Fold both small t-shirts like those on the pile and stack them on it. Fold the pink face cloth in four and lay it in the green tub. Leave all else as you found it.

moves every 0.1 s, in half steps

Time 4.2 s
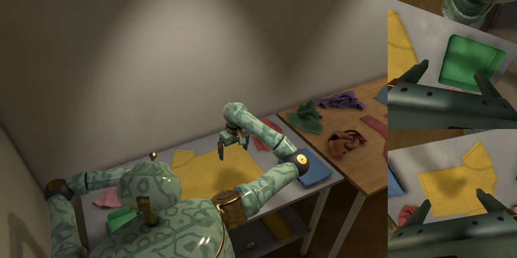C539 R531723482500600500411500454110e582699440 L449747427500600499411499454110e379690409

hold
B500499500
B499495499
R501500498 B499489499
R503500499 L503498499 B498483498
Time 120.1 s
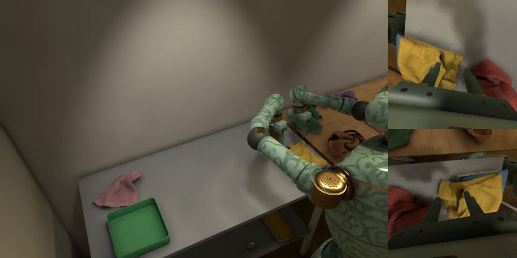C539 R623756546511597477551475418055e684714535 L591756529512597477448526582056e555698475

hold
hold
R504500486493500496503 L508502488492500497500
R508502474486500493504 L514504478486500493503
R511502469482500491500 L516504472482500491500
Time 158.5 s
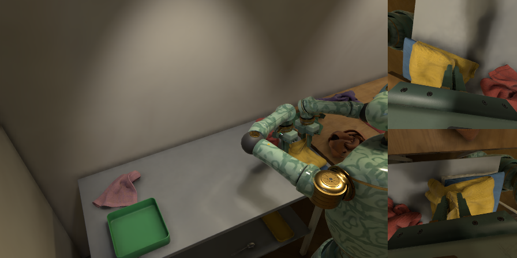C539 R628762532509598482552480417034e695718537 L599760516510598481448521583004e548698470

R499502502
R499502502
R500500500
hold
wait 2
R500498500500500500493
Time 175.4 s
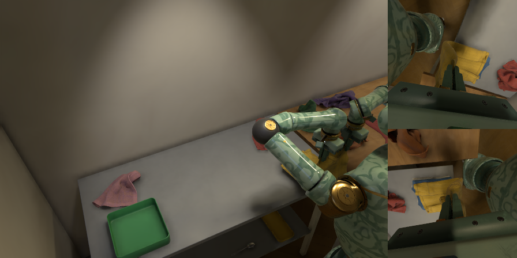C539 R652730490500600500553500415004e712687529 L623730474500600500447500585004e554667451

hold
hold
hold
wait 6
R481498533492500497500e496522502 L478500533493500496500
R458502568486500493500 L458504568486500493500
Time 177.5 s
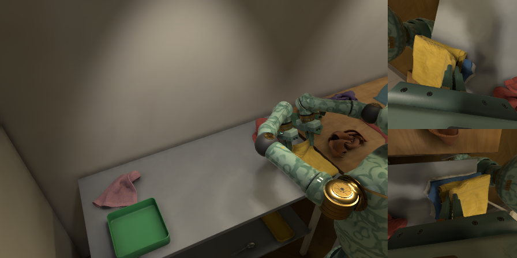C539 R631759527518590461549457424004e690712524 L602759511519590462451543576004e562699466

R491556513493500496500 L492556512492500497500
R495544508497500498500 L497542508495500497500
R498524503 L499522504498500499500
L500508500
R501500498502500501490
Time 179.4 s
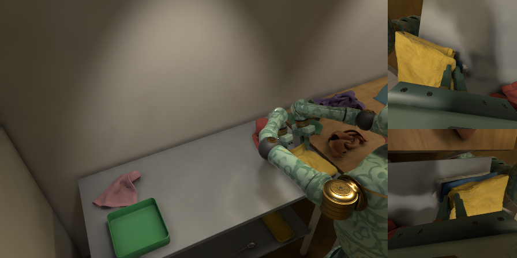C539 R629769531517592465549461422013e685717522 L600769515518591464451540577007e565705468

R498500503519500510506 L499498504521500511511
R498500503519500510500 L497498505521500509500
R498500506519500510500 L497500505521500509500
R493500510516500508500 L495502511516500508500
R493504514513500506500 L493504514513500506500
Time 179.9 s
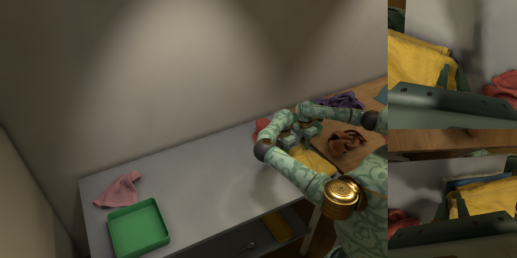C539 R628769533509598480552478417019e692720523 L599769517510597480448523582018e560704465

R491506518511500505500 L491504518511500505500
R491506521511502505500 L491506518511500505500
R491504518510500507500e498514496 L491504518510500507500
R491504518510500507500 L491506518510500507500
R491506518511500505500 L490504519511500505500
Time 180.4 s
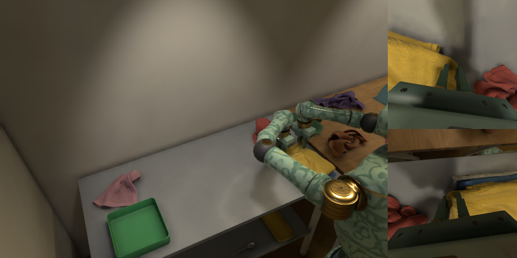C539 R625771538504599489553489416019e692722522 L596771522506599489447512584018e560704464

R491502518511500505504 L491500518511500505505
R492482512509500504500 L495480511509500504500
R498460506509500504505 L498460506508500503505
R499448502507500504500 L499448502507500504500
R499446502505500503505 L499446502507500504505
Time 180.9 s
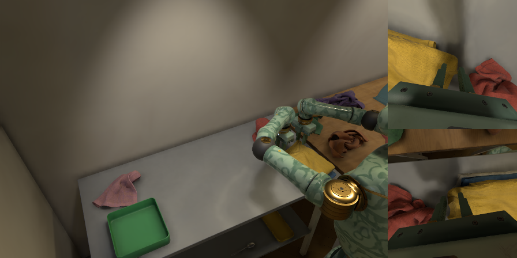C539 R624763541501600497553497415033e693719524 L595763525502600497447504585034e558701464

R499448502505500503500 L499448502505500503500
R499452502506500502500 L498452503504500501500
R499468502 L499468502503500502500
R500486500 L501486498502500501500
L501498498
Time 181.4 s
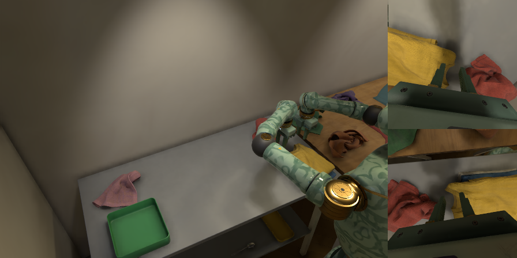C539 R624755541500600500553500415033e693714525 L595755525500600500447500585033e557695463

hold
hold
hold
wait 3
B503500500
B507500500
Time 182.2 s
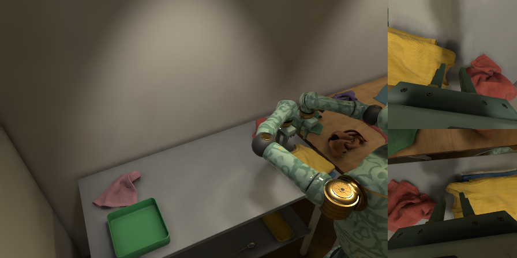C539 R623755542500600500553500415033e693714526 L594755526500600500447500585033e557695463

B512500501
B515500501
B516501501
B516501501
B513500501
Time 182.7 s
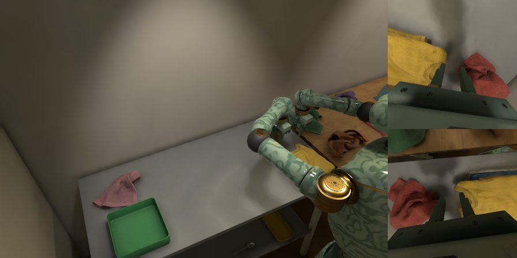C539 R619755548500600500553500415033e689714532 L590755532501600500447501585033e554695469

B510500500
hold
hold
hold
hold
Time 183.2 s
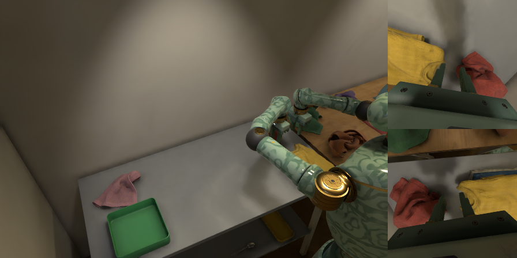C539 R619755550500600500553500415033e688714534 L590755534501600500447500585033e553695472

hold
hold
hold
R503512495487500494505 L502512494487500494505
R504524493474500488511 L502524489474500488511
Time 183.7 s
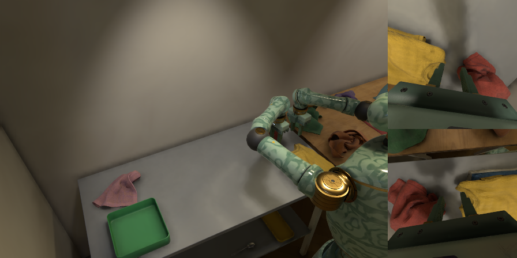C539 R619757549503600494553493415044e687714534 L590757533503600494447507584045e553696472

R503532492469500485500 L502532489468500484500
R504530493469500485505 L502532489468500484505
R505528492469500485500 L503530488469500485500
R505528492469500485500 L503530488471500486500
R506528487475500486500 L505530484474500488500
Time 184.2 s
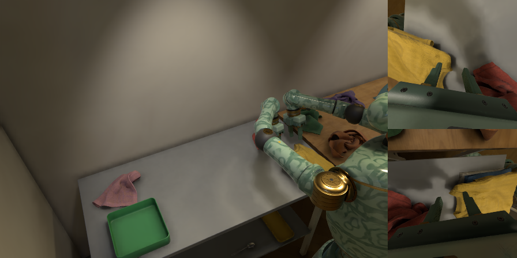C539 R620765548516593466550463422049e675713529 L590765531517593467450537578049e563703478

R509528482481500490500 L509530479481500490500
R511530479484500492500 L513530477484500492500e520536506
R510528481486500493500 L511528479486500493500e518534505
R509520482492500495500 L510522481489500495500e507524500
R509512482497500498500 L509512482
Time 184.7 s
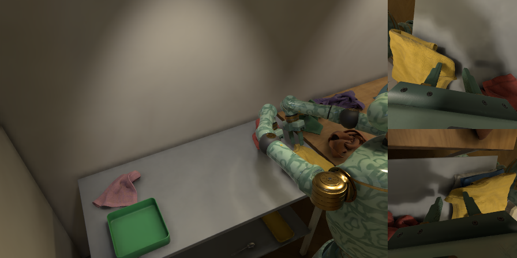C539 R623772543522587455547450427049e668716524 L593772526523586455453550572049e568711480

R510508485 L508506484
R510506485 L508504484
R505504489 L504504491
hold
R501498498
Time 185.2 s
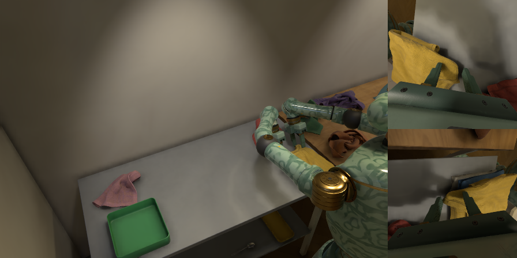C539 R624773540522587455547450427049e673719527 L594773523523586455453550572049e565712479

L501498498
hold
R500500500500500500508 L500500500500500500507
R499506502 L498504503502500501500
R499510504502500501506 L498510506502500501514
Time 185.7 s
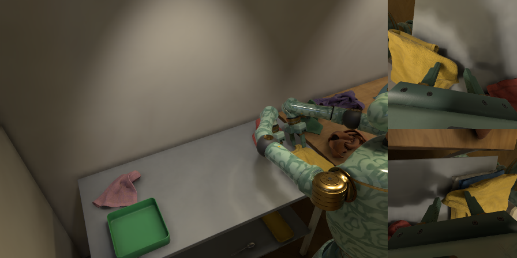C539 R624774541522587455547450427064e673719526 L594774524522587455453550573064e566712479

R498512506 L497512508502500501500
R498512506502500501488 L498512506502500501488
R499506502
R502498497502500501483 L502498497502500501489
R504498493 L504496493
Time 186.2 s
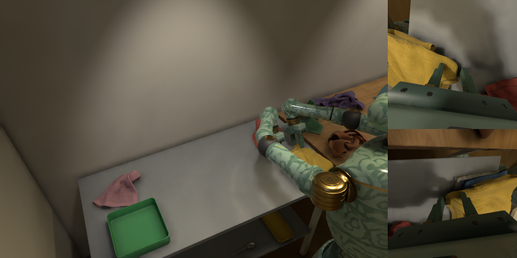C539 R624775541521587456548452427040e672719526 L594775524522587456452549573040e567713479

R504500493503500499490 L503496492500500500488
R504496491501500498490 L504492491
R505494489500500500490 L504490491500500500490
R505490489500500500490 L505488492
R507490490502500501490 L505486492500500500491
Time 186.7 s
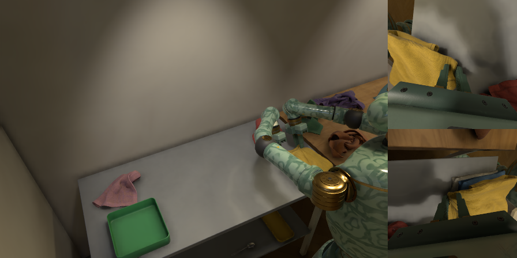C539 R625773539522587456548452427010e676720528 L595774522522587456452549573008e564712478

R504490493 L504488493
R504492493500502500495 L502492494500500500495
R502492494500500500495 L502494494
R502492494500500500500 L503494495
R502494497 L502494497
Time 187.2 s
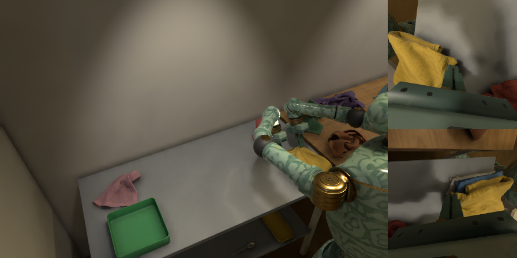C539 R625772538521588457547452426004e678719529 L596772521522587456452549573003e562711477

hold
hold
L501500498
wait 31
R502476497503500502500 L502476497506500502500
R504454493508500505500 L502454497509500504500
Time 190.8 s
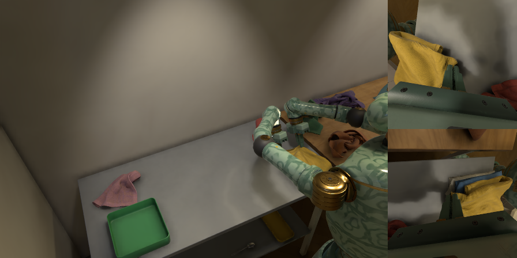C539 R626770538521588457548453426004e680719530 L596770521521588457452548574003e561710476

R507442490511500505500 L503440495511500505500
R508444488511500505500 L504442493510500507500
R511444479511500505500 L510442481511500505500
R519442464511500505500 L519442467511500505500
R524438456511500505500 L523438458513500506500
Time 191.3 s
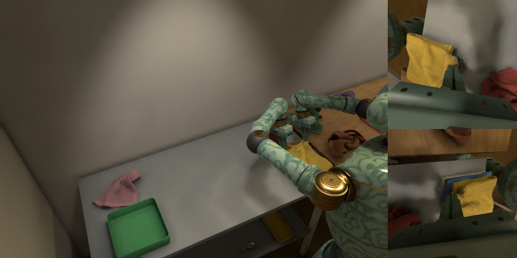C539 R628755533516593467550464421003e690710535 L598755517517593467450537578003e553699472

R524440456510500507500e542470513 L524440456513500506500
R522454462508500505500e532478509 L521452461509500504500
R519468467508500503500e524484506 L517468466505500503500
R519476467506500502500 L517476466505500503500
R514480471503500502500 L514480471
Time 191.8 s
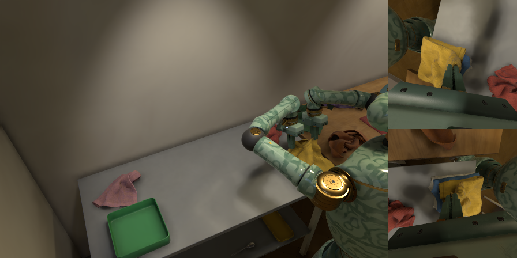C539 R633745524512596476551473418003e698704538 L603745507512596475449528581003e548691467

R503506492498500499500 L504506493498500499500
R490536515492500497500 L491536518493500496500
R482554531489500495500 L484554532489500495500
R484552532489500495500 L484552532489500495500
R487546523489500495500 L487548523491500496500
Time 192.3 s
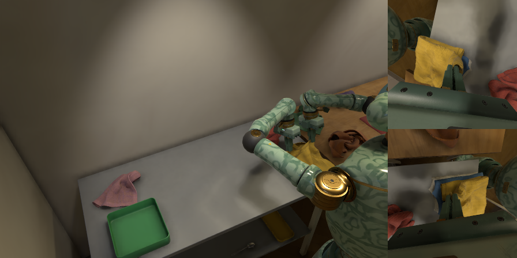C539 R631753527514594470550467420003e695710537 L601753511515594469450535579003e550696469

R490542519491500496500 L489544517492500495500
R490540519492500495500 L488542518492500495500
R491540518492500495500 L491540518491500496500
R493536510492500497500 L495536511492500497500
R497532505492500497500 L498532506492500497500
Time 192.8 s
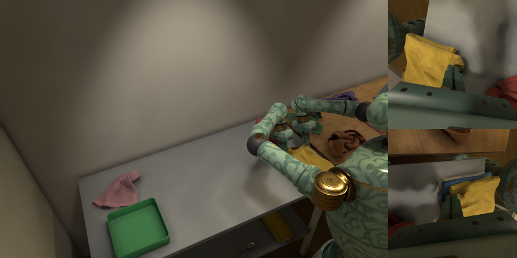C539 R629764532519590461549457424003e689716534 L599764516520590461451543576003e555704473

R498528503495500497500 L498528503495500497500
R499526502495500497500 L499526502495500497500
R500516500 L498516499
hold
L501500498
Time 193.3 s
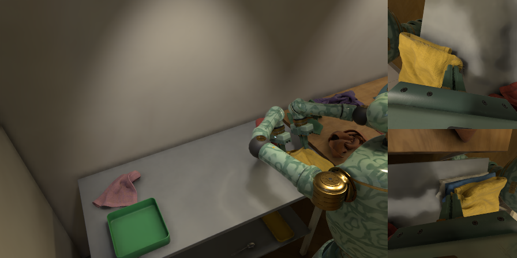C539 R629769532520588458548453425003e686719533 L598769516521588458452547574003e557708474

hold
R500500500
R498498503503500502500 L499498502503500502500
R497496505507500504505 L497496505507500504510
R497496505509500504500e506508499 L497496505509500504506
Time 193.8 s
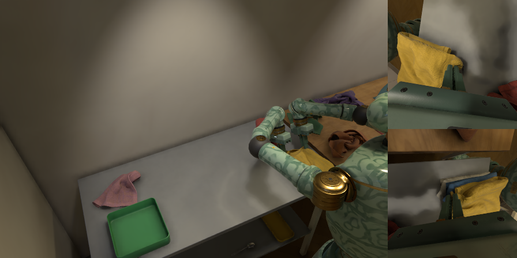C539 R628769533519590460548456424007e687719533 L598769517520589460452545575007e557708474

R498496503509500504507 L497496505509500504508
R498496503509500504500 L498494503509500504500
R499494504508500505508 L499494504508498505515
R498494503508500505500 L499494504508500505500
R498492503509500504500 L498492503509500504500
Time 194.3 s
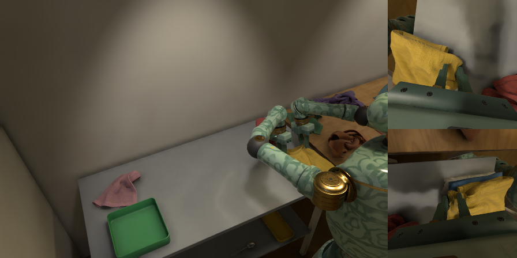C539 R628768534515593467550464421022e689720533 L597768518516593467450537578022e555707473

R496480507511500505500 L496480507511500505500
R495466511514500507505 L493466510514500507505
R493460514518500509500 L494458513516500508500
R494458513518500509503 L495456511518500509503
R500456500521500509500 L500456500522500510500
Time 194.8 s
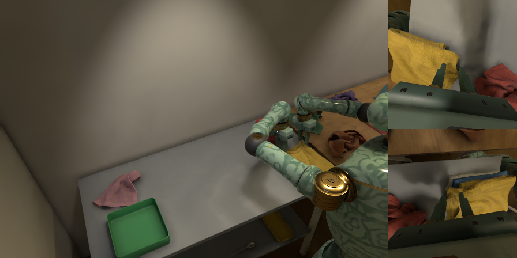C539 R626760537509598480552478417030e691716535 L596760521510597480448523582030e552701471

R507452486524500511503 L506452487526500512503
R513452477526500512500 L511450479526500512500
R513454477523500513500 L513454477523500513500
R509472487514500507500 L507472486514500507500
L503490495
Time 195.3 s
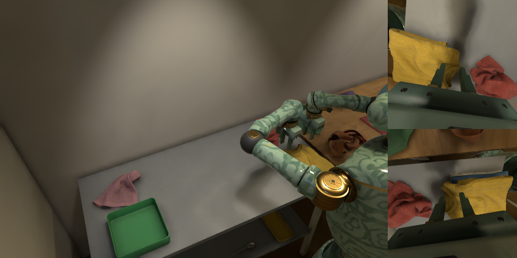C539 R628749533500600500553500415033e699710537 L598749517501600500447500585033e546693466

hold
hold
L501498498
hold
L499498494500500500515
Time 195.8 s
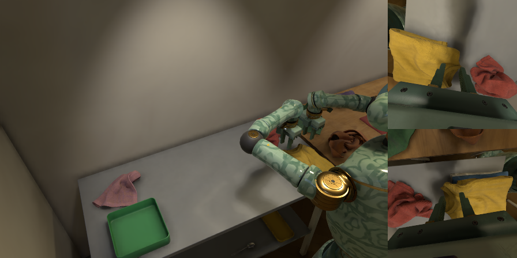C539 R628749533500600500553500415033e699710537 L598749517501600500447501585033e546693466

L492500476500502500500
L483504453499504502527
R499498497 L479512434499504502500
L480522425500504500515
L487538425500506500500
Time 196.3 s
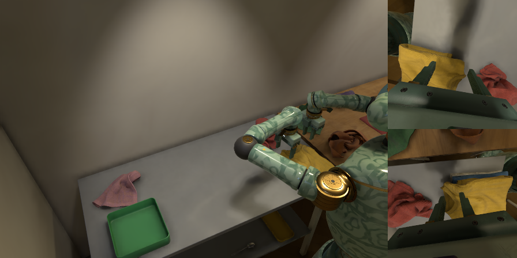C539 R628749533500600500553500415033e699710537 L594751505500600500449500586079e539694457

L494552425500506500516
L502562435500506500500
L508568448500504500515
L512564463499504502500
L514558471499504502500
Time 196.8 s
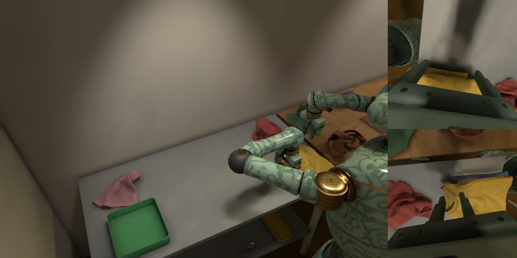C539 R628749533500600500553500415033e699710537 L595767490500600500453500588110e534704450

L510544485
L506536494
L502532501
L503530502
L508518503
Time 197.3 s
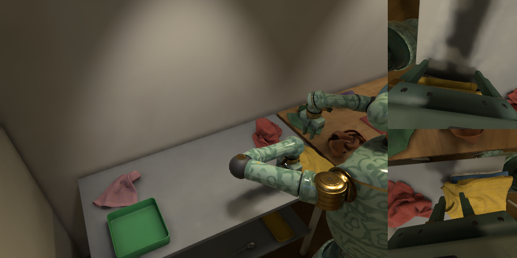C539 R628749533500600500553500415033e699710537 L596777488500600500454500589110e535711451

L513504506
L516498505
L516498505
L516500505
L516500508
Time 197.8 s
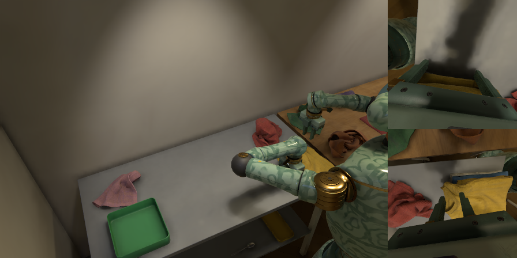C539 R628749533500600500553500415033e699710537 L600778490500600500454500589110e537711454

L516498508
L514498507
L516498505
L514498504
L502496501
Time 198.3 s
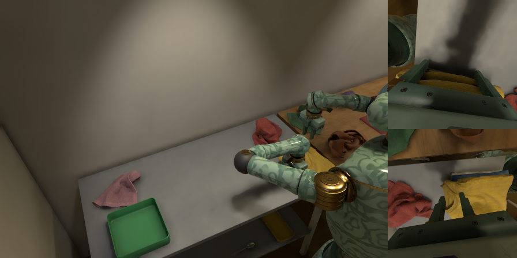C539 R628749533500600500553500415033e699710537 L604778491500600500454500589110e540711458

L486490496
L478464493
L480438494
L479426496
L479424496
